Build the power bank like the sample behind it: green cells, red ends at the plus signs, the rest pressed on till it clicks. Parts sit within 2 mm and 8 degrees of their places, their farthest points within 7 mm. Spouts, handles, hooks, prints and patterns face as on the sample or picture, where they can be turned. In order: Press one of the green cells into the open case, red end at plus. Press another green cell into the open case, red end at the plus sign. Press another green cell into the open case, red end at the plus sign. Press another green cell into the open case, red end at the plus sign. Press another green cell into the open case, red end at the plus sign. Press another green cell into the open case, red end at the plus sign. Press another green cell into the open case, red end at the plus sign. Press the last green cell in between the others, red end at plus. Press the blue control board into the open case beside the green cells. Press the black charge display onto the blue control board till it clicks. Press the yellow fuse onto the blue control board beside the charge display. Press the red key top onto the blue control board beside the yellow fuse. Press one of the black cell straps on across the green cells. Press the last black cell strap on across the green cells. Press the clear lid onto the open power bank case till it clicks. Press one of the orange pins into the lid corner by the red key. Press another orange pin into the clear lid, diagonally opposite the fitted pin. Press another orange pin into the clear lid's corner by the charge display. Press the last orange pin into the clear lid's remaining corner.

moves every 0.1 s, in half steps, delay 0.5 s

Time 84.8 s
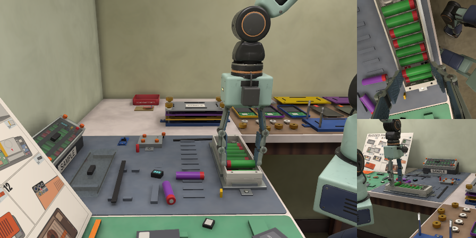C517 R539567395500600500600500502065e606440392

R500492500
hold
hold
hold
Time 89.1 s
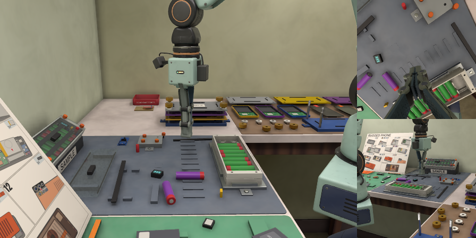C517 R507560419501600500524500597000e578446393

R434504549500422500500
R436504549500424503500
R436506549500424503500
R435508551500424503500
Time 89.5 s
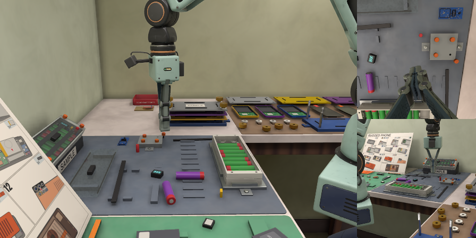C517 R492559430500600500466500594000e566452399

R435512548501424501500
R445518541501432501500
R458522531500446503500
R478514518500470503500
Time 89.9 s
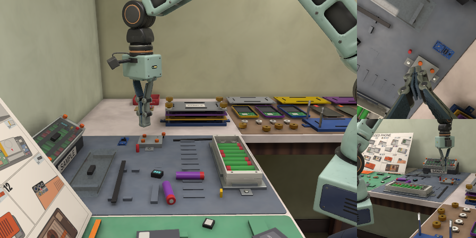C517 R478560441500600500419500559000e555462409

hold
R499498499
hold
R500502500500500500521
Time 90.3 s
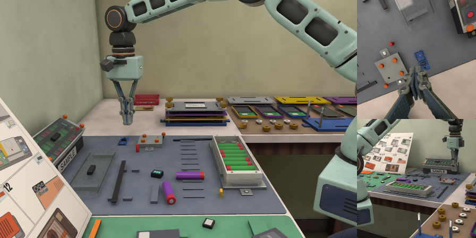C517 R464563451500600500400500507000e544477419

R500508500500502500500
R500518500500506500500
R499528499500506500500e492508494
R499532499500506500500
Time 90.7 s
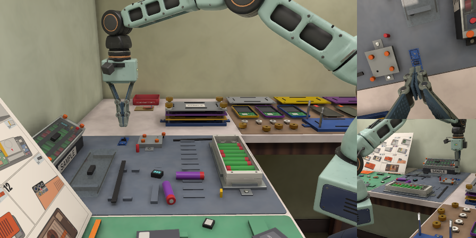C517 R461565453499600500400499494000e543480421

R499532499
R500530503
R501524501
R500516500
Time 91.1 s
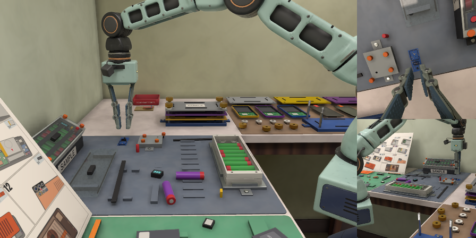C517 R461567453499600500400499496021e542481421

R500508500
hold
hold
R500504500500500500490
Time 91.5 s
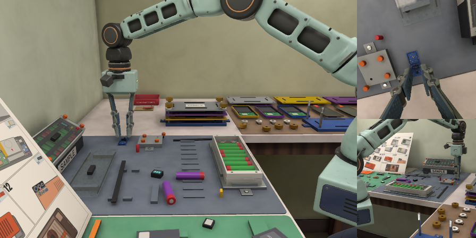C517 R461573453500600500400500499021e541483421

R500504500500500500490
R500504500500500500490
R500502500500500500493
hold
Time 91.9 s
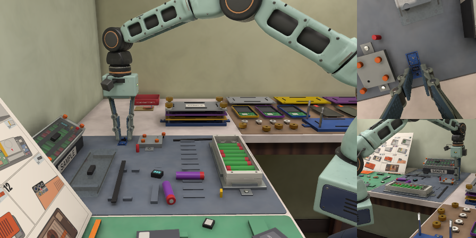C517 R461575453499600500400499498021e540483421

hold
R500492500
R500474500500502497500
R520460495500516494500
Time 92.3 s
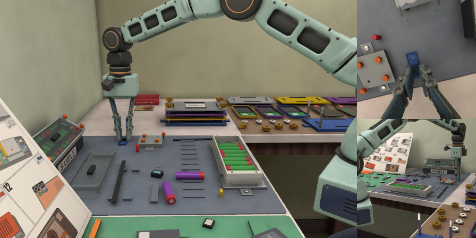C517 R461575453499600500400499499015e541483421

R554458487502536487500
R580460480503548483500
R593466476506554480500
R598474476508558479500
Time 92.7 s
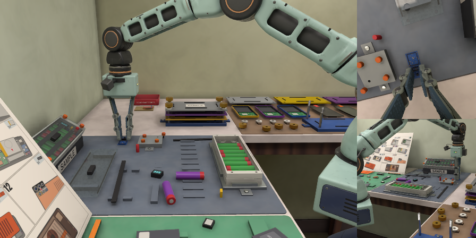C517 R461574453500600500400500499014e541483421

R601476476509560478500
R601480476511558476500
R601482476512556478500
R603484475516556479500e529464461
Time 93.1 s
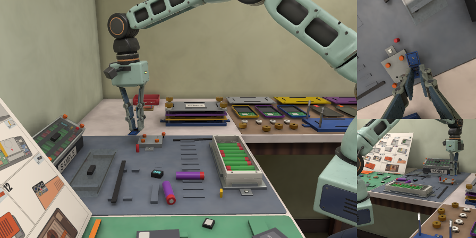C517 R474566450509600501404508527014e545475417

R604484476518558478500e529468461
R603488475520556478500
R604492476523554478500
R598494476523550478500
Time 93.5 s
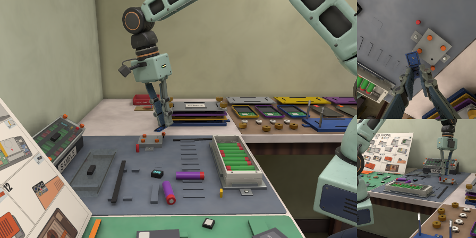C517 R496561445524597501427517566014e553464410

R590500478522546479500
R567510483519536485500
R538520491513522490500
R517520495506512495500
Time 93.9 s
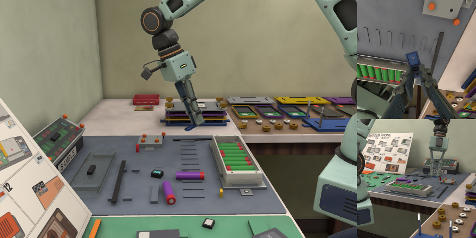C517 R519558440538592501464514592014e561456402

hold
hold
R500500500
hold
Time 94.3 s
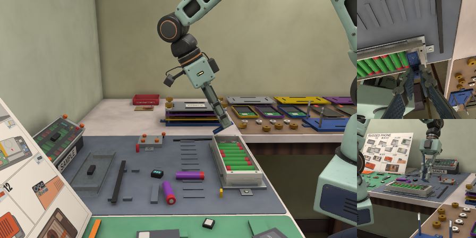C517 R535558436549587501493502600014e566452397

R500506500
R500516500500500503500
R500522500
R500520500
R499514501
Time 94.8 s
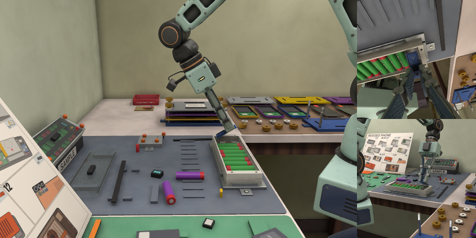C517 R537561435551586501498500600014e565453397

R499510501
R500506500
hold
hold
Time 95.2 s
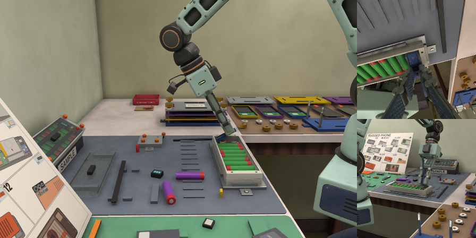C517 R537564435550587501498500600014e564453397

R500502500500500500510
R500502500500500500506
hold
hold
